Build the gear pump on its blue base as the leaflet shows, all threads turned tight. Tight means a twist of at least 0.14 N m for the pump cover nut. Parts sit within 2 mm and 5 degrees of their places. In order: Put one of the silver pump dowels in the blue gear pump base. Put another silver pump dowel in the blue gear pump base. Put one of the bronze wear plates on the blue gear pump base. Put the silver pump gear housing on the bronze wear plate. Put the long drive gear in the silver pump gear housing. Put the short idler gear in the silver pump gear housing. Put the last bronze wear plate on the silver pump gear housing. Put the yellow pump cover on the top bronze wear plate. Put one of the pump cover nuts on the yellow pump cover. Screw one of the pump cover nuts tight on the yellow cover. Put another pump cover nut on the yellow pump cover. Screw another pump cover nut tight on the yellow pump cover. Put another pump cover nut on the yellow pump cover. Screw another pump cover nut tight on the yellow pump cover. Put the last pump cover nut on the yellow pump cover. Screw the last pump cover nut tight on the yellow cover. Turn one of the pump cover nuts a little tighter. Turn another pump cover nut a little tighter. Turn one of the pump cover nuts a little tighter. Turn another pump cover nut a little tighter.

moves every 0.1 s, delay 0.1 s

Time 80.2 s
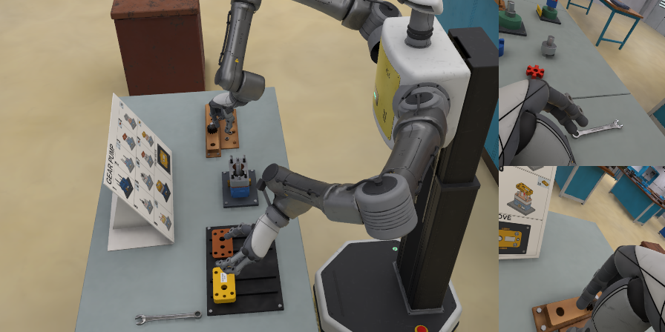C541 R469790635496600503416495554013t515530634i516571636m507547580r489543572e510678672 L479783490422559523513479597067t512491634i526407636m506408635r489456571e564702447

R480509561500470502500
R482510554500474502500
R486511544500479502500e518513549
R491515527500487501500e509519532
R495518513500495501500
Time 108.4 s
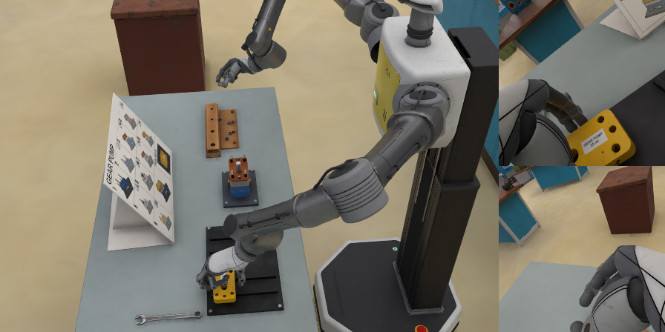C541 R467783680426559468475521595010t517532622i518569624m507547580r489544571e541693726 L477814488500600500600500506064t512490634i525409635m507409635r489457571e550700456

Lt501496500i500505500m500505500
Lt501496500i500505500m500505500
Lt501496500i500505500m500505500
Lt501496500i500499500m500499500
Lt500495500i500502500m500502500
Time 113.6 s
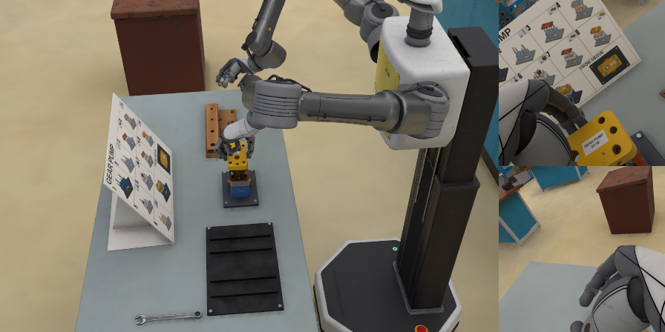C541 R467783680426559467475521595010t517532622i518569624m507547580r489544571e541693726 L485785586500600505600500504053t513485634i526416635m508416635r489453560e514686511

Lt500477496
L502499497t500477496
Lt501477496
Lt501477496
Lt501477496
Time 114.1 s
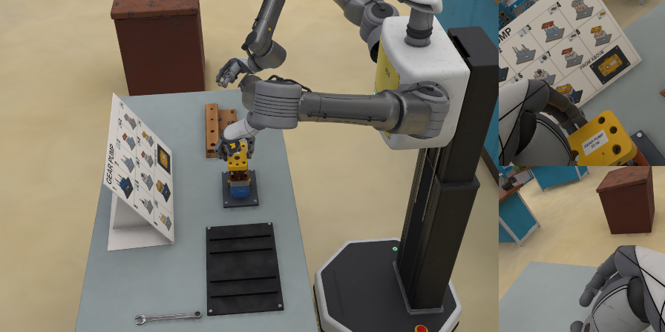C541 R467783680426559467475521595010t517532622i518569624m507547580r489544571e541693726 L485785585500600505600500504053t513485634i526416635m508416635r489453560e514686511

L501498500t501477496
L501499500t501477496
L502502499t501477496
L503504498t501477496
L502504498t501477496
L501505499t501477496
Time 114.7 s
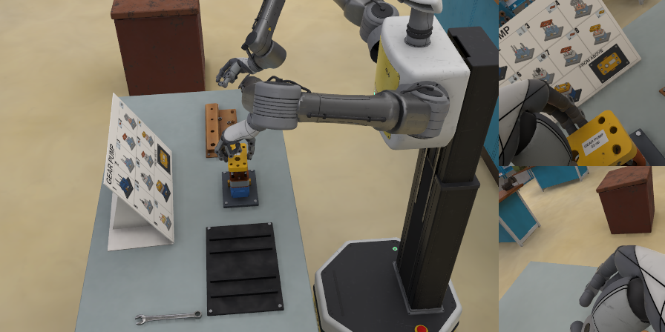C541 R467783680426559467475521595010t517532622i518569624m507547580r489544571e541693726 L485787585500600505600500504053t513485634i526416635m508416635r489453560e514688511

L501507499t501477496
L501508499t501477496i499511499m499510498
L501506499t501477496
L501505499t501477496
L501507499t501477496
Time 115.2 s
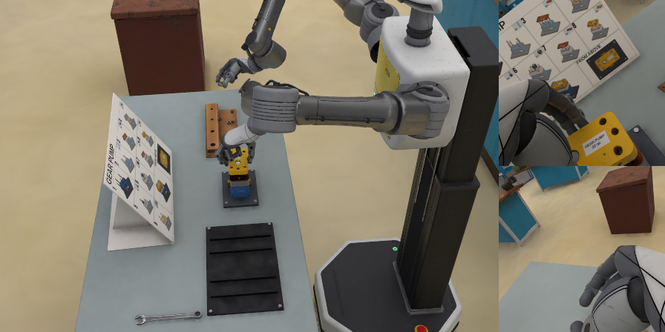C541 R467783680426559467475521595010t517532622i518569624m507548580r489544571e541693726 L485790585500600505600500504049t513483634i526417636m507417635r489453560e513690512

L501509499t502477495i499512498m499512497
L501509499t502476495
L501506499t502476496
L502504499t502475496m500512497
L502504499500501500500t502475495
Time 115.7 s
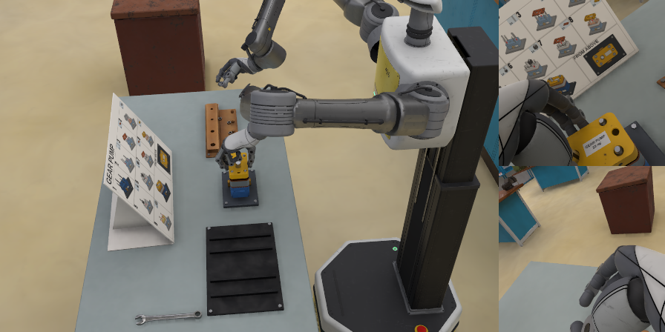C541 R467783680426559467475521595010t517532622i518569624m507548580r489544571e541693726 L485795585500600505600500505048t513482634i526418635m507418635r489453560e512694512

L502505499t502477495
L501504499t502478495i499511498
Lt502477495m500511497
Lt502476495
Lt502476495
Lt502475495
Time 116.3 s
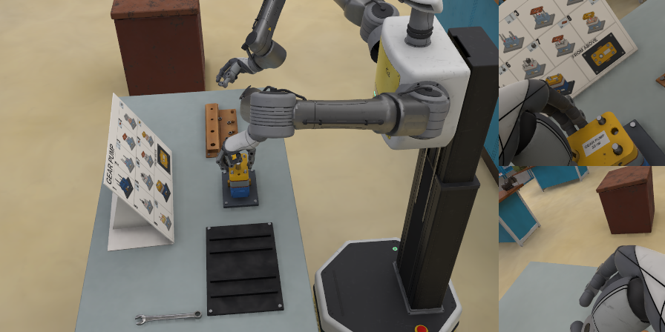C541 R467783680426559467475521595010t517532622i518569624m507548580r489544571e541693726 L485796585500600505600500504047t513482634i525419635m507419635r489453560e511695513

R502501496501500498500 L502501499t501488499i500505500m500505499
R504504490503500494500 Lt500501500i500499500m500499500
R506509481507500489500 L502499499t500501500
R508513473510501484500 L501495499t500502500i500499500m500499500
R510518464514501478500 L501488499i500499500m500499500
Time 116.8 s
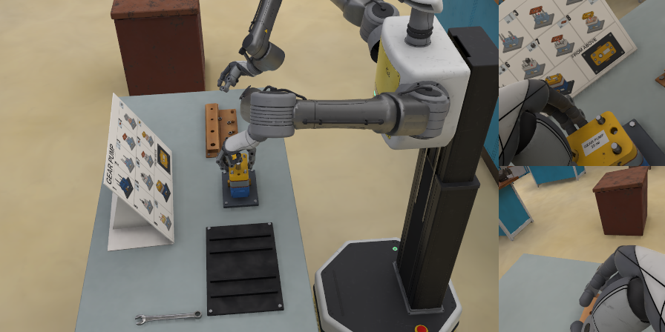C541 R470788672438574475479516597010t517533622i518569624m507548580r489544571e533692720 L485795585500600505600500504052t513485634i526416635m507417635r489453560e512694512

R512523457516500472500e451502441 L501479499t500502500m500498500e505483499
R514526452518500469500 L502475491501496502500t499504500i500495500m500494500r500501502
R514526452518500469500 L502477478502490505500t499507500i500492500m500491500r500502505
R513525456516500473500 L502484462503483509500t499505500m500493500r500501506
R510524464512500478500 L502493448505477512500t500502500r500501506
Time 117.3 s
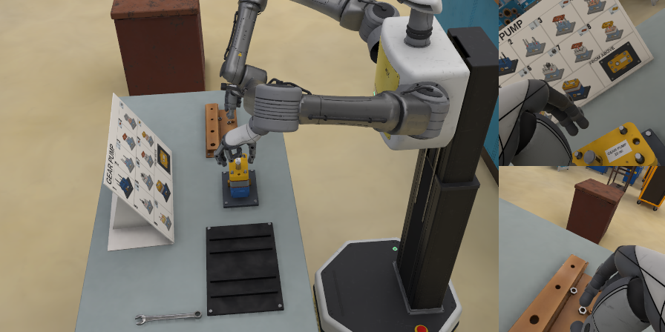C541 R477803651483599499483498599010t517533622i518569624m507548580r489544571e510697689 L484785574490599508598508521068t512492634i526408635m507408635r489455566e515687506

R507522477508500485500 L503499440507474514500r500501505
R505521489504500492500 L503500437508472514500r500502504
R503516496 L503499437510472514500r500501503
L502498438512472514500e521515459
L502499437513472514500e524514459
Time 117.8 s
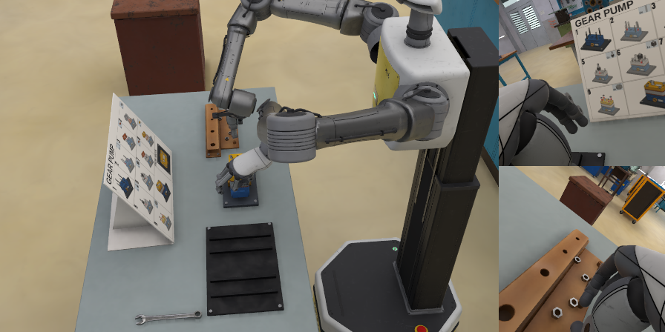C541 R478811646494600504483495598010t517533622i518569624m507548580r489544571e505706679 L483784543462591516572519566068t512491634i526407635m507407635r489456571e523693485

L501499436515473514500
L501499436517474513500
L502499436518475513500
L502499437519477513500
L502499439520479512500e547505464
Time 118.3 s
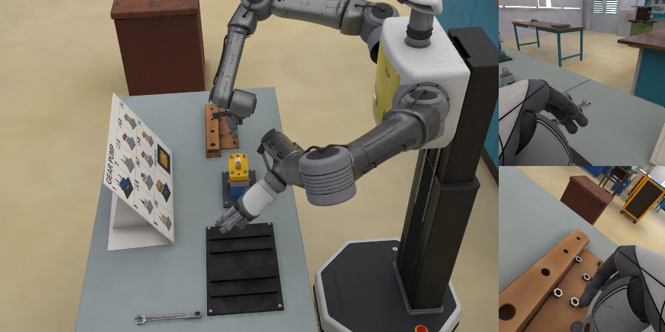C541 R478810646494600504483495598010t517533622i518569624m507548580r489544571e505706679 L480783510436574521534503594068t512491634i526407635m507407635r489456571e543699461

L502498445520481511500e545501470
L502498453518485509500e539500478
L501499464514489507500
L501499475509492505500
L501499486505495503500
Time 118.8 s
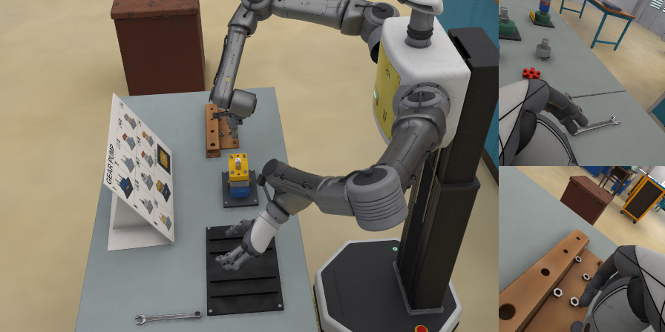C541 R478810646494600504483495598010t517533622i518569624m507548580r489544571e505706679 L479783491423560523514481597068t512491634i526407635m507407635r489456571e561699449

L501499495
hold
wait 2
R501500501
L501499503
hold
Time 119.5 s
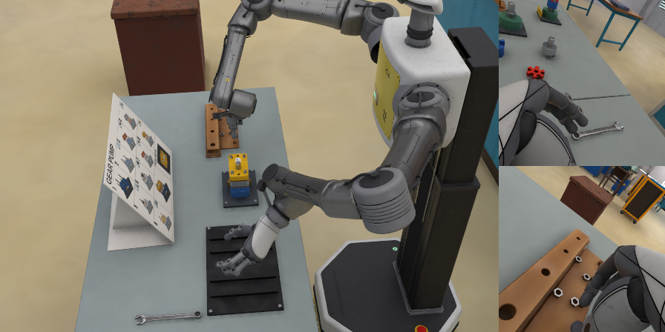C541 R478811646494600504483495598010t517533622i518569624m507548580r489544571e505706679 L479783490422559523513479597068t512491634i526407635m507407635r489456571e562699449

hold
hold
R496499507500503500500
R491499513500507500500
R489499516500508500500
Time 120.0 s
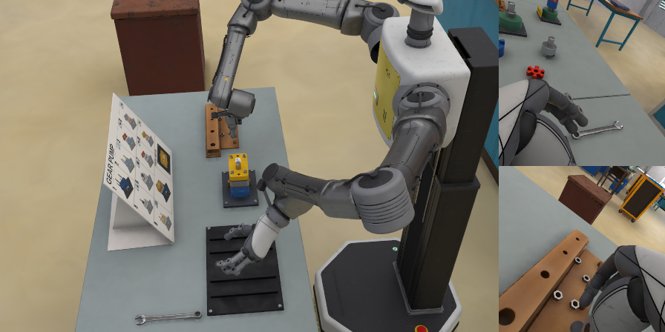C541 R476810649494600505488495599010t517533622i518569624m507548580r489544571e505706680 L479783490422559523513479597068t512491634i526407635m507407635r489456571e562699449

R490499514500506500500 L500498502
R494499509500504500500
hold
hold
hold
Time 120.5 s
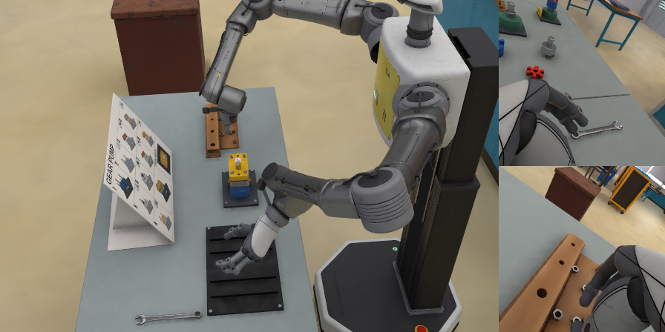C541 R474810652495600505494495600010t517533622i518569624m507548580r489544571e506707682 L479783490422559523513480597068t512491634i526407635m507407635r489456571e562699449

R495507503
R489514504
R489517504
R492515503
R497513502
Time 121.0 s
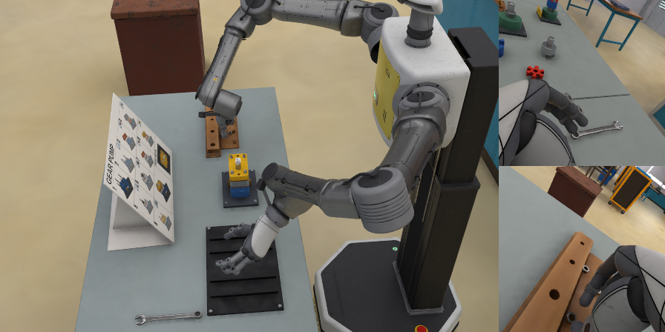C541 R469817654495600505494495600010t517533622i518569624m507548580r489544571e505712680 L479783490422559523513480597068t512491634i526407635m507407635r489456571e562699449

R499510501 L502499501
R501506501
hold
hold
Rt500502500i500499500
Rt501505500i500495500
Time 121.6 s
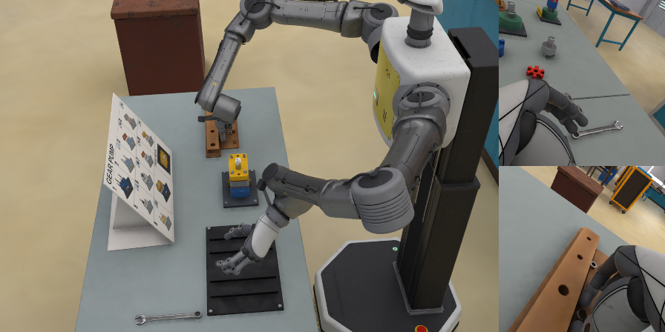C541 R469820654495600505494495600009t517533622i518568624m507548580r489544571e505714680 L479783490422559523513479597068t512491634i526407635m507407635r489456571e562699449

R501500501
Rt501505500i501495500
Rt501504500i501495500
Rt500500501i500498500
Rt500502499i500498499m500500499
Rt500504498i500496497m500500496r500500497
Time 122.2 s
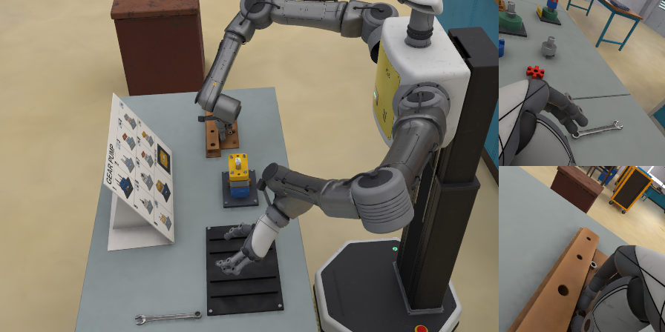C541 R469820654495600505494495600002t518538623i519564624m507547580r489544571e505714680 L479783490422559523513479597068t512491634i526407635m507407635r489456571e562699449

hold
Rt501505499i501495499m500500497r500500497
Rt500505499m500500497r500500497
Rm500500497r500500497
Rt500504499m500500497r500500497
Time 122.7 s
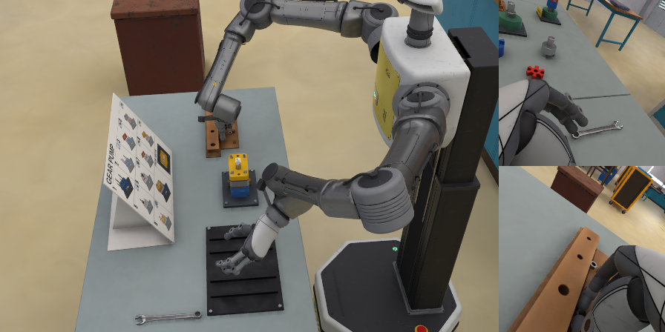C541 R469820654495600505494495600000t518539622i519563624m507548575r489544567e505714680 L479783490422559523513479597068t512491634i526407635m507407635r489456571e562699449

Ri500496498m500500497r500501497
hold
hold
R501499501
R501498501
hold
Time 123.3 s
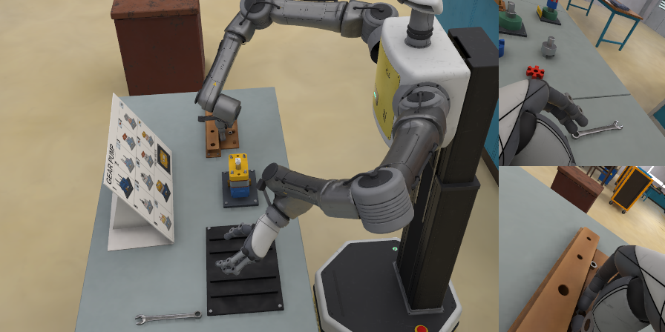C541 R469819654495600505494495600000t518539622i519563624m507548571r489545563e505714680 L479783490422559523513479597068t512491634i526407635m507407635r489456571e562700449

R501498501
R501498501
hold
R501498501
R501497501
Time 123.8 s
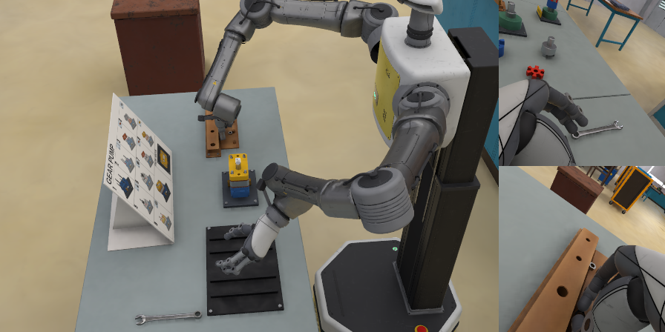C541 R469819654495600505494495600000t518539622i519562623m507548571r489545563e505713680 L479783490422559523513479597068t512491634i526407635m507407635r489456571e562699449

R501495501
R501492500
R501490500
R501492501
hold
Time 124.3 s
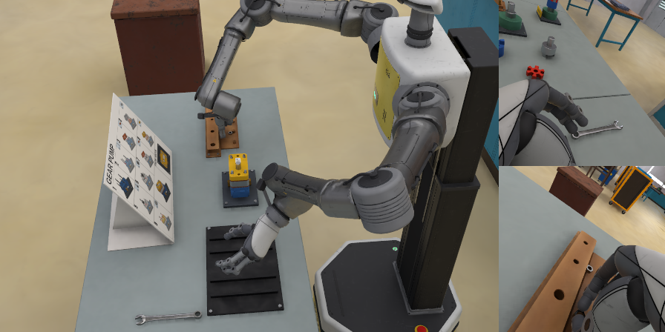C541 R469816654495600505494495600000t518539622i519562624m507548571r489545563e505711681 L479783490422559523513479597068t512491634i526407635m507407635r489456571e562699449

hold
hold
R501489500
R501477497500498500500
R504470484499492500500
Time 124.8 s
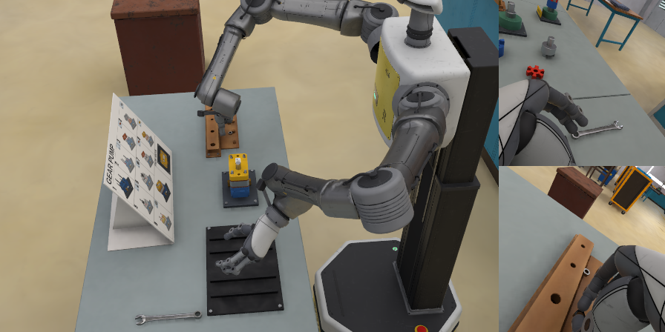C541 R469811653495600505493495600000t518539622i519562624m507548571r489545563e505708682 L479783490422559523513479597068t512491634i526407635m507407635r489456571e562699449

R507471470498486500500t500505498m500500499r500501499
R510473459498481500500
R510474454498479501500
R510475452498479501500e498480476
R510476452497478501500e499480476
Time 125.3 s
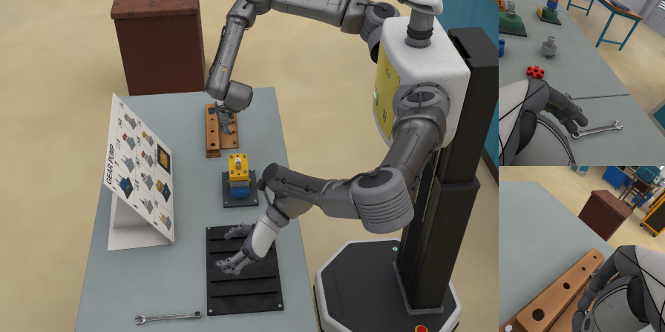C541 R472796630493600499458498591000t518540622i519563624m507548570r489546562e505697674 L479783490422559523513479597068t512491634i526407635m507407635r489456571e562700449

R511476453497478501500
R511476453498478501500
R511479454498479502500
R510484454498479502500
R510490455497479502500
